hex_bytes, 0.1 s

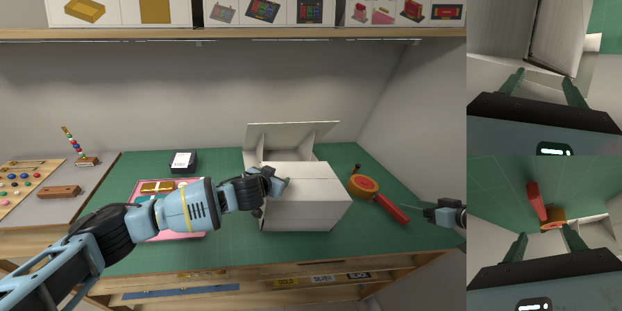R 641 519 369, -15 62 77, -98 0 -20, 70. L 142 417 417, 52 45 72, -81 1 58, 76. Base. Camera 625, 0 62 78, 100 0 0

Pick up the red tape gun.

8008078488008008005D3800800800800800800503800800800
